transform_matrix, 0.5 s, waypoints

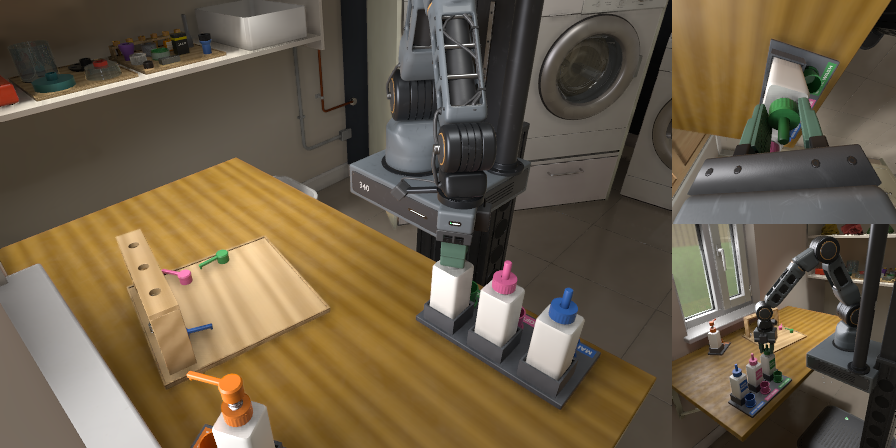R 311 318 165, 0 0 -100, -86 -51 0, 35. Base. Camera 849 693 647, -51 -66 -55, -77 64 -5
matrix: 0.506 -0.862 -0.001 0.311 -0.862 -0.506 0.001 0.318 -0.001 0.000 -1.000 0.165; gripper: 0.035
base: 0.000 0.000 0.000

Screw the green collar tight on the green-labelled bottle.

matrix: -0.406 -0.914 0.000 0.311 -0.914 0.406 0.001 0.318 -0.001 0.000 -1.000 0.164; gripper: 0.034
